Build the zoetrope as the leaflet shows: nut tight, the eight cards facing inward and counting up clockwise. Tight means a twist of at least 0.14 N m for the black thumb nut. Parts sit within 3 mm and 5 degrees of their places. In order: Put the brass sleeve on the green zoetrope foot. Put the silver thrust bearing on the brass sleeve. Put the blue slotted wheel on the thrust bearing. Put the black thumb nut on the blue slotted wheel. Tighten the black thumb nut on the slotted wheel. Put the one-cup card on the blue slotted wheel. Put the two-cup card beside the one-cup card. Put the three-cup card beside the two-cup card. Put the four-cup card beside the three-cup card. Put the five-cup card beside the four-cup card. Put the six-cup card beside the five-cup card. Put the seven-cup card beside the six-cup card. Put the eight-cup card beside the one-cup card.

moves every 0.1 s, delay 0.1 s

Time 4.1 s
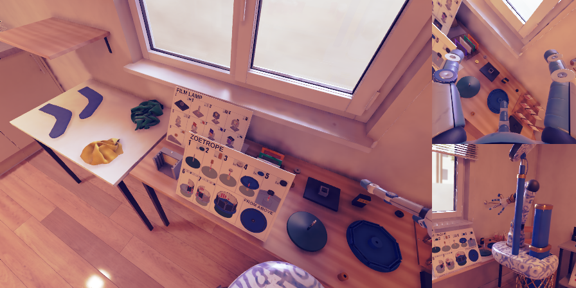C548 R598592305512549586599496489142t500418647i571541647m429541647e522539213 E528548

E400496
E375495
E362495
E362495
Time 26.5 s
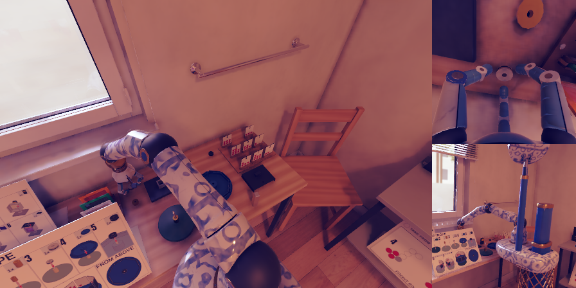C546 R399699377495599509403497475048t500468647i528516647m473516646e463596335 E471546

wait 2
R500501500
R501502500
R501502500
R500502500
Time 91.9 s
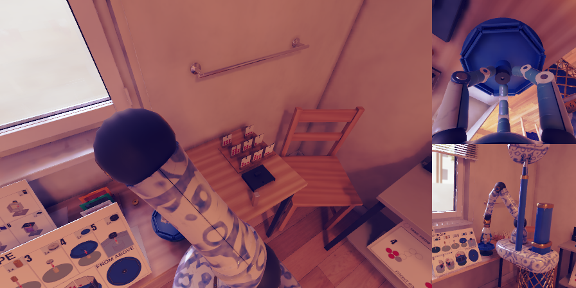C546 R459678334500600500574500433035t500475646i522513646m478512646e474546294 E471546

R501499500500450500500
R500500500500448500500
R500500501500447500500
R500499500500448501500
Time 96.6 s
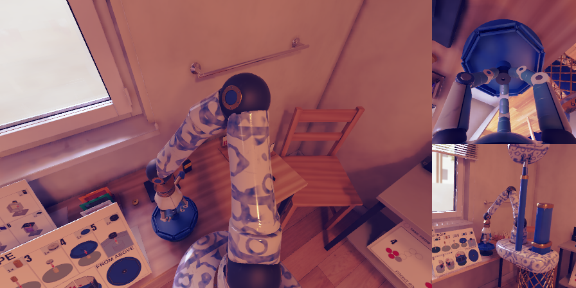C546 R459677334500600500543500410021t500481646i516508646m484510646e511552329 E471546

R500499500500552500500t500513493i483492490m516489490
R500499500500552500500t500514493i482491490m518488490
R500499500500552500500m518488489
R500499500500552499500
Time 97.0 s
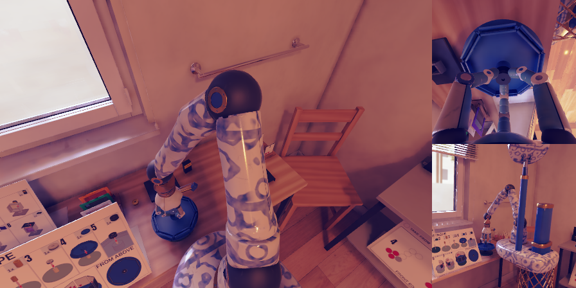C546 R459678334499600500467500406021t500481645i515508646m484510646e505548323 E471546

R501499501500552499500
R501499501501552500500
R501499501501552500500
R501499501500552499500
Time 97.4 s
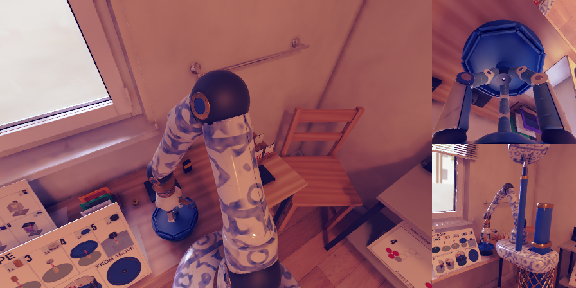C546 R459678334499600501410500457021t500482645i516509646m484511646e499546317 E471546

R501499501500552499500
R502499501500552500500
R502499500500552500500i480491489m517486489
R502499500500552499500
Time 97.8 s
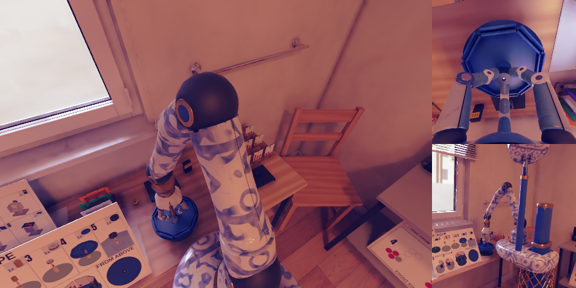C546 R458677334500600500406500534021t500482645i516509646m484511646e494545313 E471546

R502499500500552499500
R502499500500552499500
R503499500500552499500e493499493
R503499500500552500500
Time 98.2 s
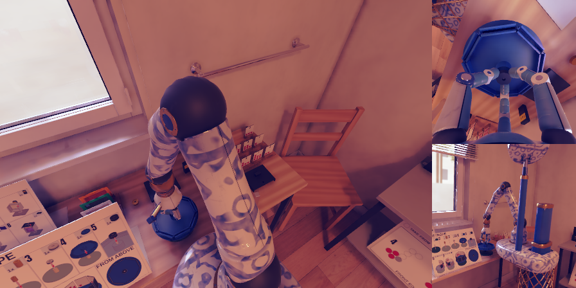C546 R458677335500600500458500591021t500482645i516509646m484511646e490544309 E471546

R503499500500552500500m516485489
R503499499500552499500
R503499499500552499500
R503499498500552499500
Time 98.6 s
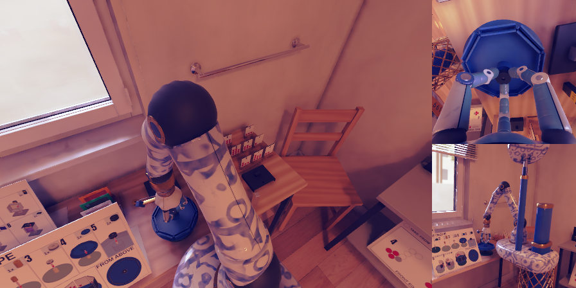C546 R458678335500600500534500594021t500481646i516509646m484509646e486544305 E471546

R503499498499552499500
R502499498499552499500
R502499498500549499500
R502499498500538499500
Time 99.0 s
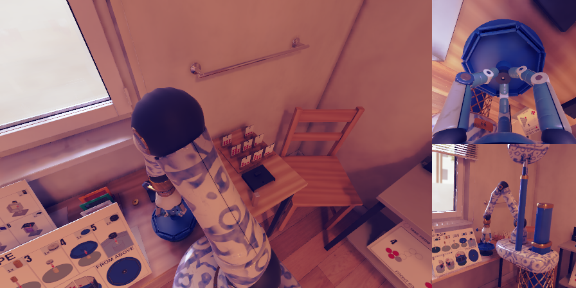C546 R459678335500600500590500543021t500481646i516508646m484509646e482544301 E471546

R502499498500527500500
R502499498500521500500
R501499497500520499500
R501499498499520499500
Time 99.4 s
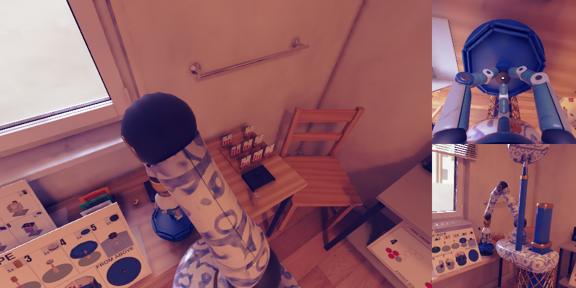C546 R459678335500600500600500508021t500480646i515508646m484509646e480545298 E471546

R501499498499520500500t500515493i481492489m516488490
R501499498500519500500
R501499498500519499500
R500499498499520499500
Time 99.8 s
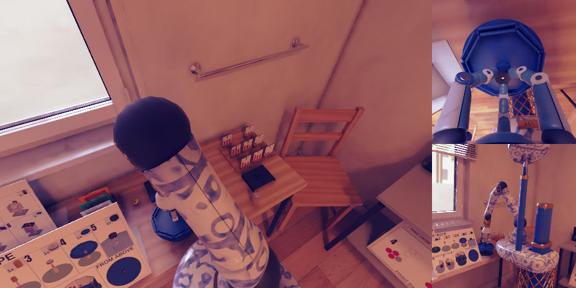C546 R459678335500600500597500477021t500480646i515508646m484509646e478545297 E471546

R500499498499520500500
R501499498500520500500m515486490
R501499498500519500500
R500499499500514499500
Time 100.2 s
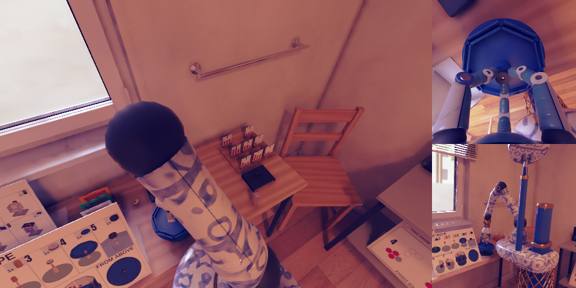C546 R459678335499600500586501450020t500480646i516507646m485510646e476545295 E471546

R500499499500509499500i480494489m513485490
R500499499500507500500
R500500500500498500500m512484490
hold
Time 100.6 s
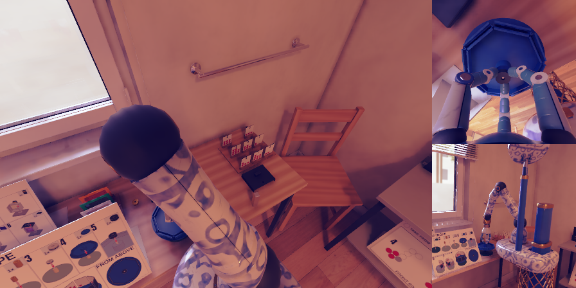C546 R459678335500600500583500444020t500480646i516507646m486510645e475546294 E471546

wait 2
Rm512483490
R500499500500502500500
R500499500500505500500
R500500500500506500500
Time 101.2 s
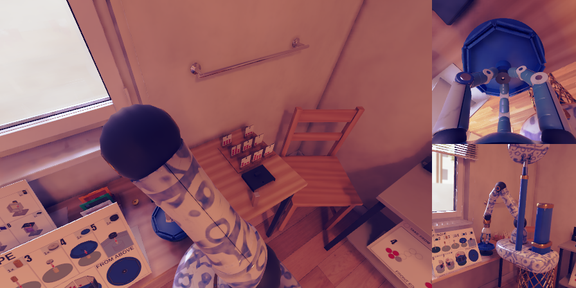C546 R459678335500600500583500444020t500480646i516507646m485510646e475546294 E471546

hold
R500499500i481494490m511482490
hold
hold
Rt500510496i488496495m507489495
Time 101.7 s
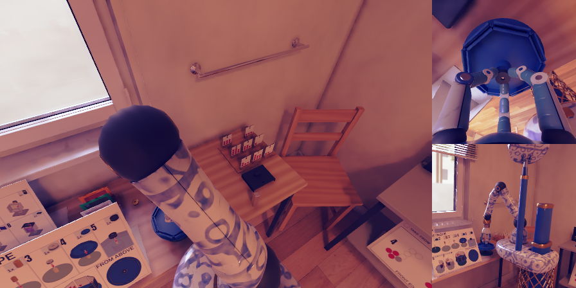C546 R459677335500600500581500441023t500479646i517508646m484511646e475546294 E471546

Rt500502499i498499499m501498499
Rt500499500i501500500m499500500
Rt500499500i501501500m499500500
R500500500499501500500t500498500i501501500m498500500
Rt500498500i501502500m498500500
Rt500494500i506505500m493503500
Rt500495500m493503500
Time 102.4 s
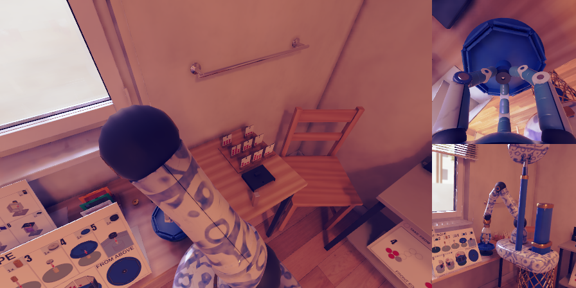C546 R459678335500600500580500440029t500476646i519510646m482512646e475546294 E471546

hold
Ri502502500
hold
hold
R500492500t500504500i496498500m503498500
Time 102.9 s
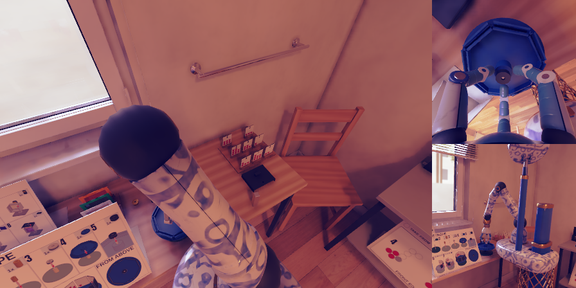C546 R459678335500600500580500440039t500472646i524514646m476514646e475546294 E471546

R501483502501499500500t500510500i492495500m508495500
R507477509504491502500t500502499i497498499m503498499
R514476518507483505500t500507497i490494496m510494496
R520483526512477506500t500503500i497499500m502499500
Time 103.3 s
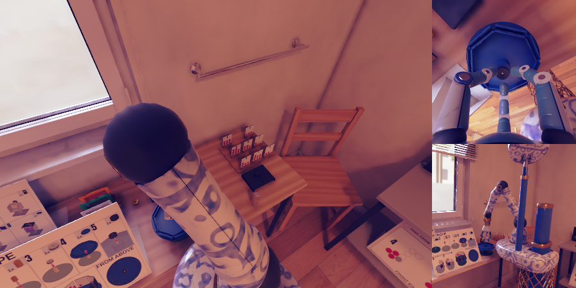C546 R461670337497600503585504448027t500478646i519510646m481511646e484540291 E471546

R523492531517472506500t500502501
R523498532518469502500t500501502i501501502m500500502
R523500532516467497500t500503499i495497498m505497498
R521501531512465493500t500501500i500500501m500500501
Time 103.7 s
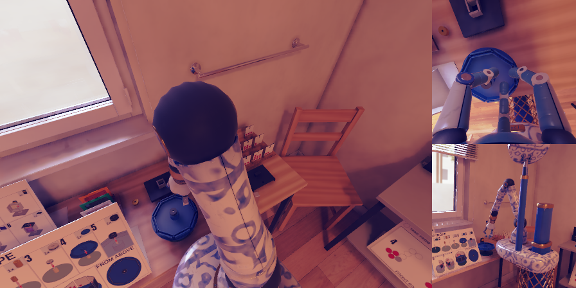C546 R470667351487596523598516490021t500481646i516509646m484510646e496538297 E471546

R519501531509465490500t500503499i496498499m503498499
R517501530507465489500t500507497i492495496m508495496
R517501528506465488500t500499501i502501501m499500501
R517500528506465488500
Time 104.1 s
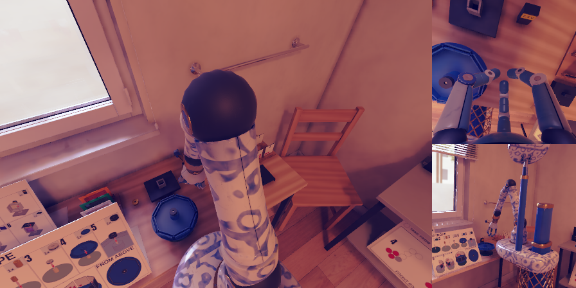C546 R478667365487595528590499543008t500487644i510506644m490506644e501540306 E471546

R517500528506465488500
R517501527506466487500
R517501527505466487500
R517500528504465488500
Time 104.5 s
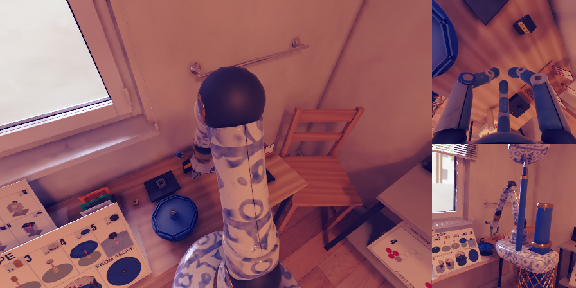C546 R486667377491595530554480581019t500482647i515509647m485508647e505542313 E471546

R518500530503465488500
R519500532501465488500
R519500533500465489500
R520500533500467491500
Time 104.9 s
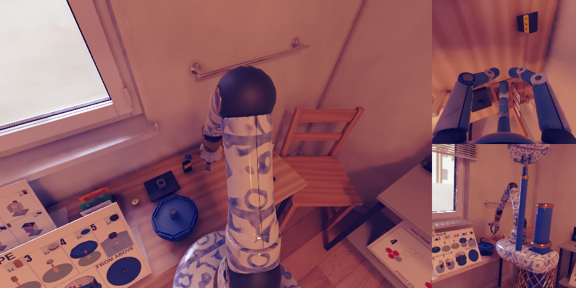C546 R494668390493596528501472596020t500482647i516509647m485509647e514547322 E471546

R520500532500470493500
R518500530499476495500e527517519
R516500526500481496500
R512500519501487497500
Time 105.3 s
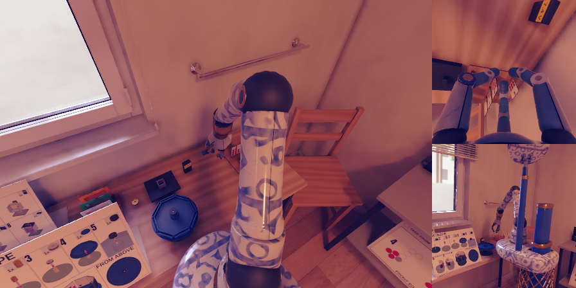C546 R502668403492597523460475588020t500482647i516509647m485509647e525554330 E471546

R507500512501493498500
R504500506
hold
hold
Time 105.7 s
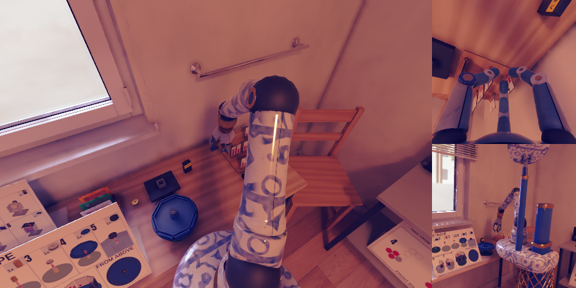C546 R505668408492597523451476584020t500482647i516509647m485509647e526556332 E471546

hold
hold
hold
B500495500
B500486500
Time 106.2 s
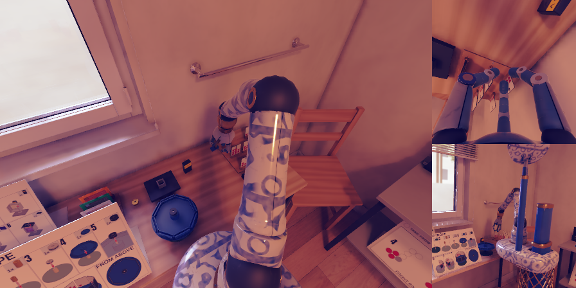C546 R505668408492597523451476584020t500482647i516509647m485509647e527556332 E471546

B501476500
B501468500
B501461500
B501454500
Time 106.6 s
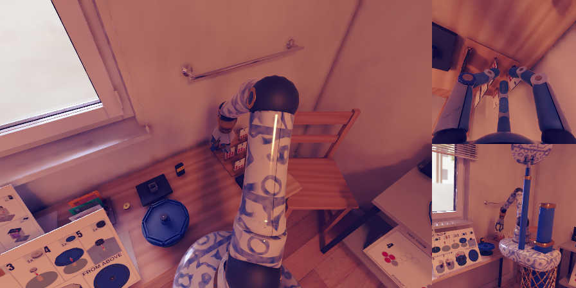C546 R505668408492597523451476584020t500482647i516509647m485509647e526556332 E471546

B501449500
B501447500
B501446500
B501447500
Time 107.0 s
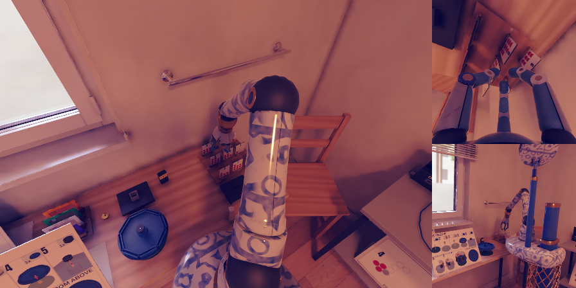C546 R505668408492597523451476584020t500482647i516509647m485509647e526556332 E471546

B502451499
B502456499
B501462500
B500470500
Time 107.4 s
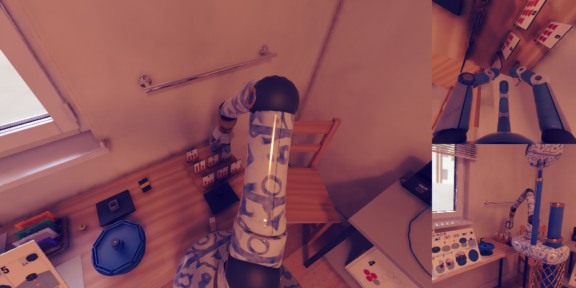C546 R505668408492597523451476584020t500482647i516509647m485509647e526556332 E471546

B500479500
B500489500
R499500500
hold
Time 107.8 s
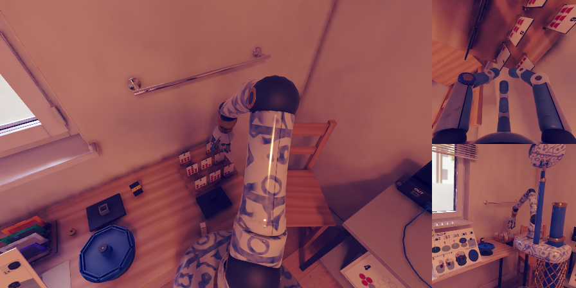C546 R505668408492597523451476584020t500482647i516509647m485509647e526556332 E471546

hold
hold
hold
R499501501499500500500
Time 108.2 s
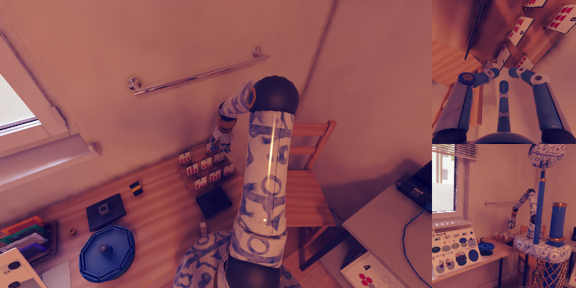C546 R505668408492597523451476584020t500482647i516509647m485509647e526556332 E471546

R497506505495500498500
R495513511490499496500
R494523513486500495500
R496529510484500494500
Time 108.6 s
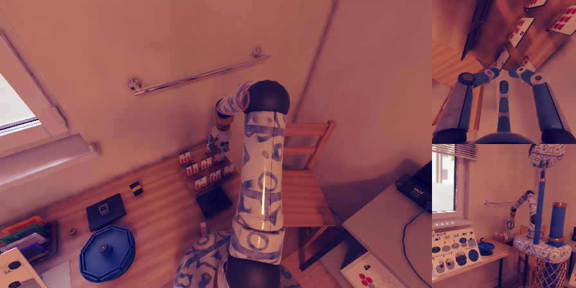C546 R504674411496599510450490586020t500482647i516509647m485509647e523565341 E471546

R498528505489500496500
R499523501
R500516500
R500509500
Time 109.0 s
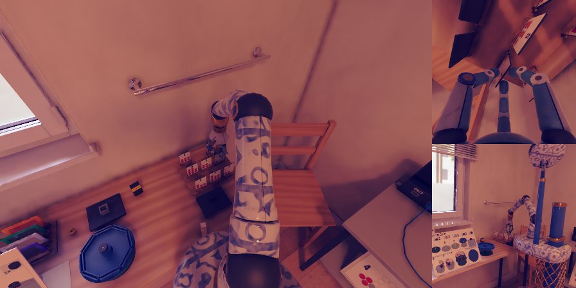C546 R503684412500600500449500586020t500482647i516509647m485509647e520575348 E471546

R500504500
hold
hold
Rt500503500i497498500m503499500
Rt500505500i495497500m505498500
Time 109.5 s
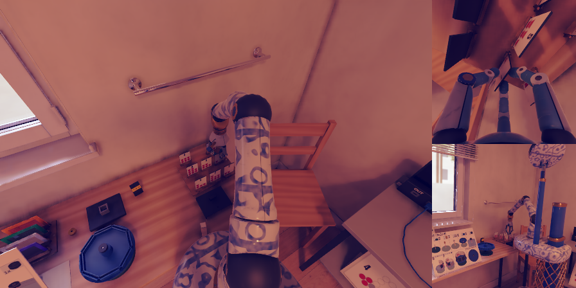C546 R503685412500600500449500586020t500482647i516509647m485509647e520575348 E471546

Rt500505500
Rt500505500i495497500m505497500
Rt500505500i495497500m505497500
Rt500505500i495497500m505497500
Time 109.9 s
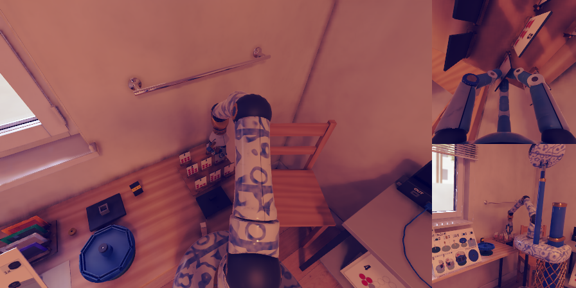C546 R503685412500600500449500586008t500488647i510506647m490506647e520575348 E471546

Rt500500499i494496499m501499499
Rt500505497i493495496m506496496
Rt500514492i485490489m515490489
Rt500522487i478486481m523486482
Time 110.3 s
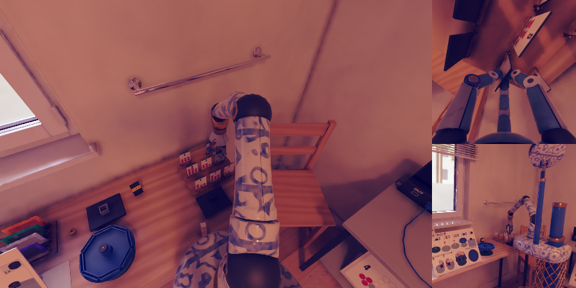C546 R503685412500600500449500586002t500489647i506504647m493505646e520575348 E471546

Rt500522487i476485479m524485480
hold
Rm523486481
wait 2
R500492500
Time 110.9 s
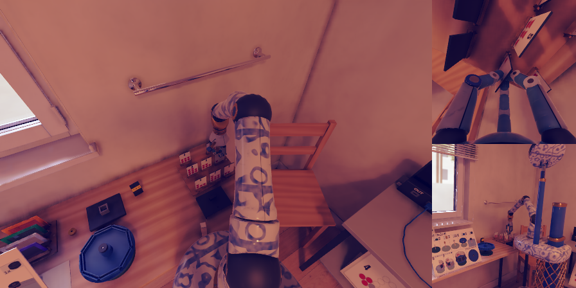C546 R503685412500600500449500586000t500491646i505504646m494504645e520575348 E471546

R500482499501500500500
R501470495506500502500
R503461490513499505500
R505452483520496507500
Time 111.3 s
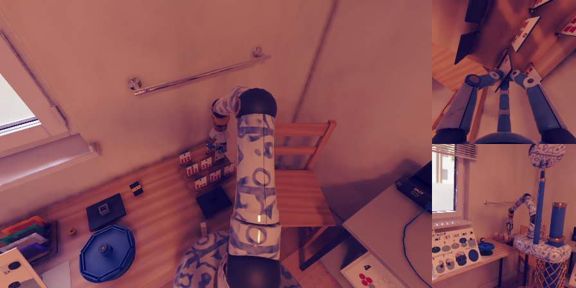C546 R504673410497599510449489585000t500491646i505504646m494504645e523564340 E471546

R503447478523492507500
R493449472517484501500
R481456467509476493500
R472469462504470489500
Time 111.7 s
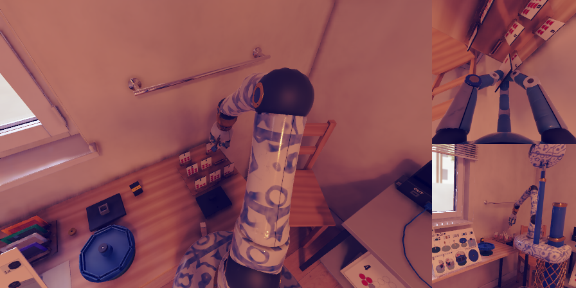C546 R500651400490594534432469566000t500491646i505504646m494504645e525543316 E471546

R469480457502466487500
R469490457501464487500
R470497458501463488500
R472500460501463489500
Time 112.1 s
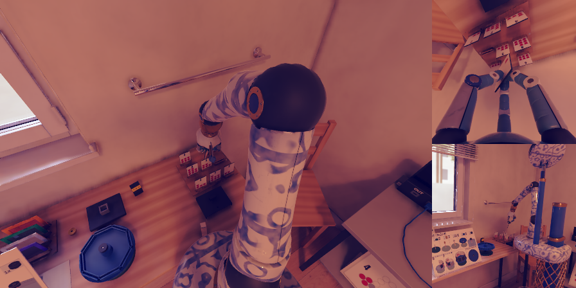C546 R487646381490594533404483521000t500491646i505504646m494504645e520537302 E471546

R473500461501463490500
R475499463501463491500
R476500465501463491500
R476500466501463492500
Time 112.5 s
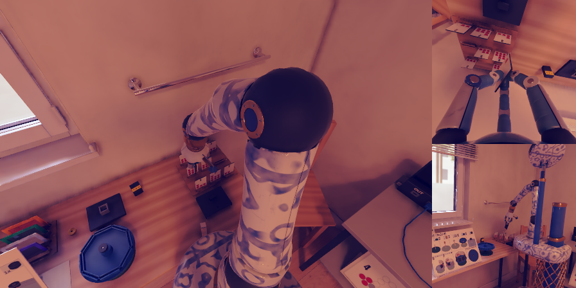C546 R476646365488595530406498466000t500491646i505504646m494504645e517534293 E471546

R476500467502463492500
R478499467502463493500
R478500467502463493500
R478500468503463493500
